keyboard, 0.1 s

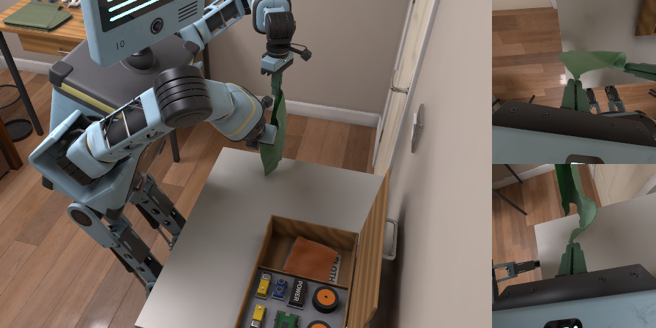R 30 874 1019, 18 82 55, 95 0 -31, 2. L 78 795 1167, -2 100 -7, -55 -7 -83, 2. Base. Camera 1096, -1 69 73, 100 2 0

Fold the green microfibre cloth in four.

R> a1 r3 s1 k1 j1 x2 L> f1 w2 e3 x1
